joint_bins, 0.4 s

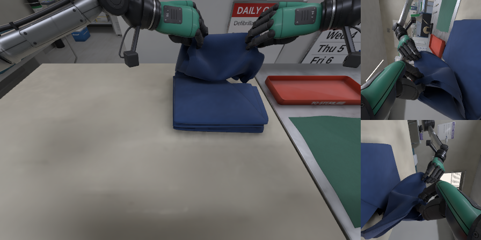R joints 88 64 -59 90 130 -58 -99, 622 -210 193, 65 34 -68, -24 94 24, 0, tips 17 45 122, 22 60 127, 5 59 126, -12 51 122, -28 53 109. L joints 100 37 -74 94 100 -38 -63, 627 -35 195, 67 -32 -67, 22 95 -23, 0, tips 15 -46 122, 23 -60 126, 3 -58 126, -12 -51 122, -27 -53 109. Torso joints 158. Base. Head 0 36. Camera 189 0 373, 64 0 -76, 0 -100 0

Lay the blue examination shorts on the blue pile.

118 141 131 145 134 133 128 0 128 128 128 128 128 128 128 128 128 128 128 128 128 128 128 125 137 126 145 124 133 138 0 128 128 128 128 128 128 128 128 128 128 128 128 128 128 128 128 128 128 128 128 128
